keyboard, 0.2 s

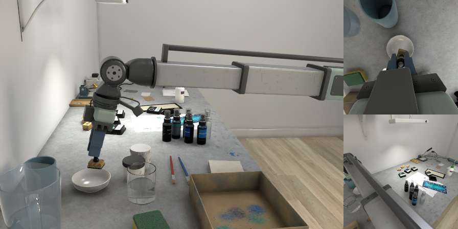R -198 359 795, -25 97 -8, -32 0 95, 22. Camera 468, 1 31 95, 100 -3 0

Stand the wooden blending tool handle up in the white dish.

> a1 f4 s6 q1 x22
